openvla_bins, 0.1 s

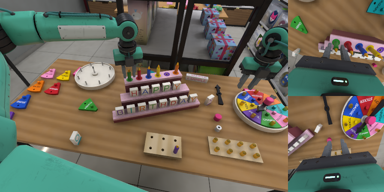R 427 -43 590, 1 67 74, 98 15 -15, 30. L -66 -97 632, -3 64 76, 98 -15 16, 30. Base. Camera 1390, 0 -67 -74

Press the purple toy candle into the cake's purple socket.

128 128 128 128 128 128 71 129 121 119 128 128 128 71 128 128 128
